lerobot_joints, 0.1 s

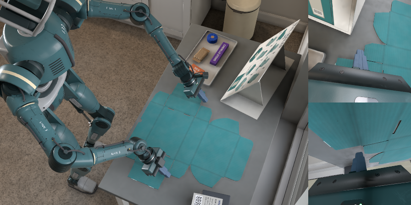R joints 71 36 -101 78 40 -48 75, 620 -234 814, 58 -7 -81, 13 99 0, 0. L joints 79 21 -118 56 67 -28 52, 683 177 815, 59 -9 -81, -14 -99 1, 0. Torso joints 427. Base. Camera 842 -841 2322, -21 52 -83, 95 30 -5
{"right_j1.pos": 70.8, "right_j2.pos": 36.4, "right_j3.pos": -101.2, "right_j4.pos": 77.6, "right_j5.pos": 40.2, "right_j6.pos": -48.2, "right_j7.pos": 74.5, "right_grip.pos": 0, "left_j1.pos": 79.3, "left_j2.pos": 21.0, "left_j3.pos": -118.4, "left_j4.pos": 55.8, "left_j5.pos": 67.3, "left_j6.pos": -28.4, "left_j7.pos": 51.9, "left_grip.pos": 0, "t1.pos": 427.4, "forward.pos": 0.0, "left.pos": 0.0, "turn_left.pos": 0.0}

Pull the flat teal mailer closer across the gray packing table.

{"right_j1.pos": 69.9, "right_j2.pos": 35.4, "right_j3.pos": -102.4, "right_j4.pos": 75.7, "right_j5.pos": 39.3, "right_j6.pos": -46.4, "right_j7.pos": 75.7, "right_grip.pos": 0, "left_j1.pos": 77.3, "left_j2.pos": 19.9, "left_j3.pos": -118.2, "left_j4.pos": 53.4, "left_j5.pos": 66.8, "left_j6.pos": -27.2, "left_j7.pos": 51.9, "left_grip.pos": 0, "t1.pos": 427.6, "forward.pos": -0.2, "left.pos": 0.2, "turn_left.pos": 0.0}
